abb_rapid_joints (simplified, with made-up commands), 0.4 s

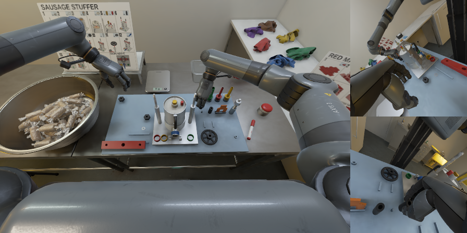R joints 66 43 -72 71 115 -92 -113, 542 -155 101, 0 0 -100, -87 49 0, 13, tips 17 31 123, 25 60 125, 6 61 124, -13 41 59. L joints 69 77 -69 93 131 -73 -76, 545 258 233, -1 0 -100, 17 99 0, 50, tips 17 -13 124, 27 -80 125, 6 -80 124, -13 -40 66. Torso joints 776. Base. Head 0 58. Camera 119 -1 656, 52 0 -85, -1 -100 0
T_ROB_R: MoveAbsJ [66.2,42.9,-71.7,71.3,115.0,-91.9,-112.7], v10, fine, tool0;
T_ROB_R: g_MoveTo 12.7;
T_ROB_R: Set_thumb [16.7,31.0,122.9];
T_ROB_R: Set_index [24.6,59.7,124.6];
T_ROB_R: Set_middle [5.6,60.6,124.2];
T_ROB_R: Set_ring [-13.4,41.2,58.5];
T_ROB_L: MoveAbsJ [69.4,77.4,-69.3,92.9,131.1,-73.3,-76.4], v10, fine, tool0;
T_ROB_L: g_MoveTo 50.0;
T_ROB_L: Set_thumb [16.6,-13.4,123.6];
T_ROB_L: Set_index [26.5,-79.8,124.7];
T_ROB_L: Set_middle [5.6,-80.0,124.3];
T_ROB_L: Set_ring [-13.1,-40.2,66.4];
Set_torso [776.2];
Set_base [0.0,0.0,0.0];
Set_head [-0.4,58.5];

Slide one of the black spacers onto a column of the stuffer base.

T_ROB_R: MoveAbsJ [73.3,42.9,-69.4,76.7,120.1,-94.6,-103.0], v300, fine, tool0;
T_ROB_R: g_MoveTo 0.0;
T_ROB_R: Set_thumb [18.6,45.4,118.7];
T_ROB_R: Set_index [23.7,52.0,122.1];
T_ROB_R: Set_middle [5.6,54.4,121.8];
T_ROB_R: Set_ring [-13.4,42.4,56.1];
T_ROB_L: MoveAbsJ [69.5,77.4,-69.3,93.0,131.1,-73.3,-76.3], v10, fine, tool0;
T_ROB_L: g_MoveTo 50.4;
T_ROB_L: Set_thumb [16.8,-13.2,123.5];
T_ROB_L: Set_index [26.5,-79.9,124.7];
T_ROB_L: Set_middle [5.6,-80.5,124.2];
T_ROB_L: Set_ring [-13.1,-39.8,66.4];
Set_torso [775.1];
